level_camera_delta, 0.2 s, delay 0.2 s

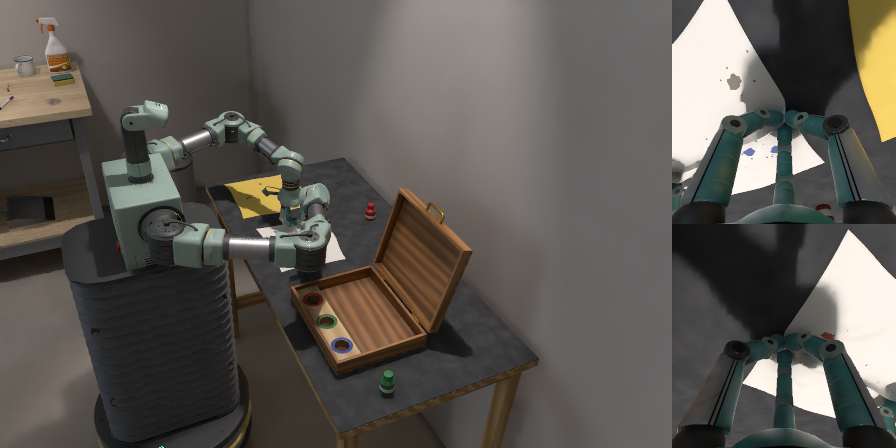R -39 1203 1554, 0 100 0, -39 0 92, 2, tips 0 -7 146, 9 4 145, -8 5 144. L -126 1203 1768, -1 100 3, -37 -3 93, 4, tips 0 9 144, 8 -5 143, -10 -5 143. Base. Camera 1217, 1 56 83, 100 -3 0

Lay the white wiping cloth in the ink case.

R500501500500500500498t500510494i489494494m510493494 L500499498500500500507t500503502i503498502m496498502 B500500500
